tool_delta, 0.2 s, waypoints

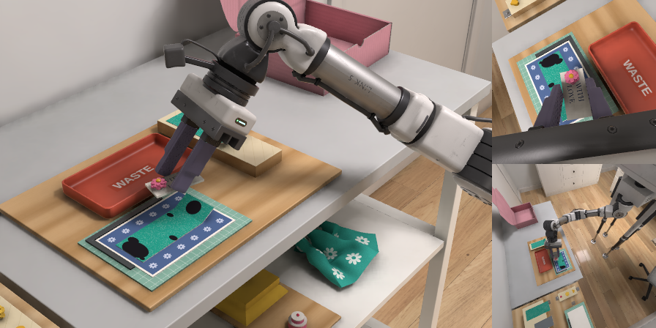R -90 546 821, -53 78 -34, -53 1 85, 34. Camera 617, 0 54 84, 100 0 0

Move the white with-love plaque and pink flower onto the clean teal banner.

R455552463460500549497
